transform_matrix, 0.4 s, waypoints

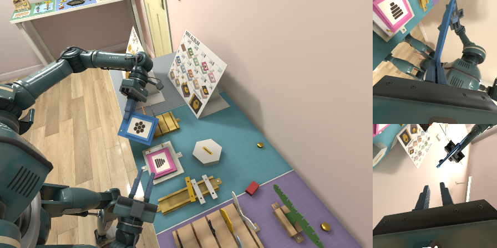R 401 -113 170, 61 74 28, -77 45 46, 26. L 407 104 214, -57 -65 -50, -37 -34 86, 2. Base. Camera 434 -433 711, 22 62 -75, 91 -40 -7
right matrix: -0.218 -0.765 0.606 0.401 0.499 0.446 0.743 -0.113 -0.839 0.464 0.285 0.170; gripper: 0.026
left matrix: 0.736 -0.372 -0.566 0.407 -0.676 -0.342 -0.653 0.104 0.049 0.863 -0.503 0.214; gripper: 0.002
base: 0.000 0.000 0.000

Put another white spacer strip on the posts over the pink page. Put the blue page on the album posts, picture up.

right matrix: -0.556 -0.555 0.619 0.400 0.754 -0.023 0.657 -0.104 -0.351 0.831 0.431 0.161
left matrix: 0.738 -0.371 -0.563 0.410 -0.673 -0.342 -0.656 0.050 0.051 0.863 -0.502 0.213; gripper: 0.000
